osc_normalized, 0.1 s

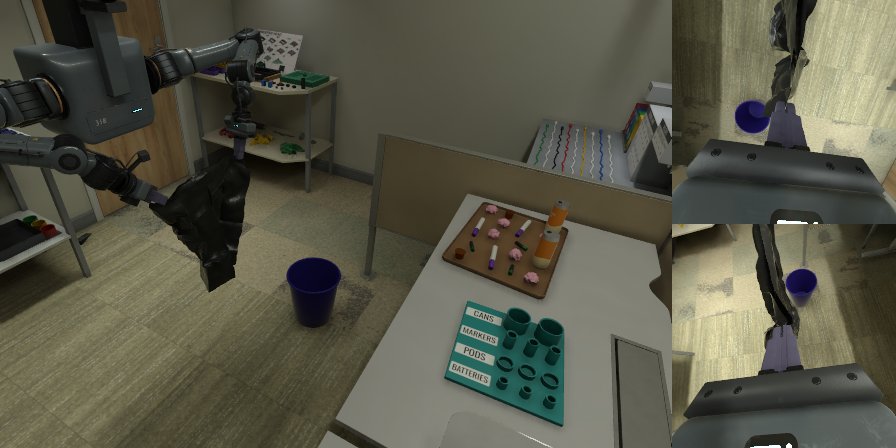R 377 -139 972, 2 71 -71, 100 -2 0, 2. L 361 229 968, -1 -26 -97, -100 3 0, 2. Base. Camera 1275 -808 1581, -37 75 -56, 88 46 4

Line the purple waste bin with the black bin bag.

[-0.001, 0.017, 0.000, 0.000, 0.000, 0.000, 1.00, 0.000, -0.014, 0.000, 0.000, 0.000, 0.000, 1.00, 0.000, 0.000, 0.000]
